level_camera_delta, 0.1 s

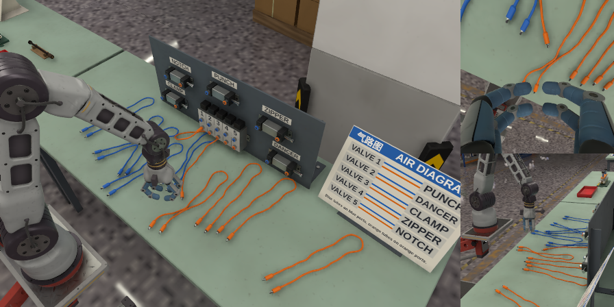R -239 966 687, -2 100 -8, 99 0 -16, 14, tips 18 -15 130, 18 15 131, -18 15 131, -18 -15 130. Base. Camera 1089, -2 74 67, 100 2 0

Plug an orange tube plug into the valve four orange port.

R498497473500523500501t500500500i500500500m500500500r500500500
